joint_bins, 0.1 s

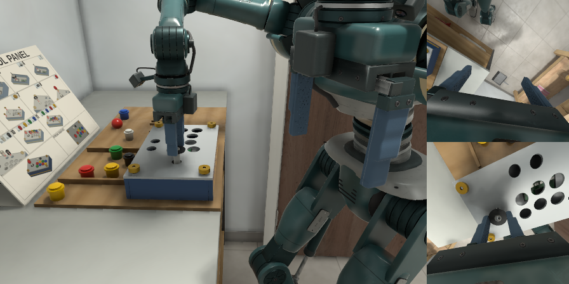R joints 107 27 -111 106 -80 73 106, 422 -79 106, 1 0 -100, -51 -86 -1, 36. L joints 106 71 -78 123 -70 109 -123, 335 289 256, 0 0 -100, 0 100 0, 110. Torso joints 406. Base. Camera 546 537 401, -29 -86 -42, -95 32 -1

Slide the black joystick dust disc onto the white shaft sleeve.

126 128 127 128 126 126 129 79 128 128 128 128 128 128 128 255 128 128 128 128
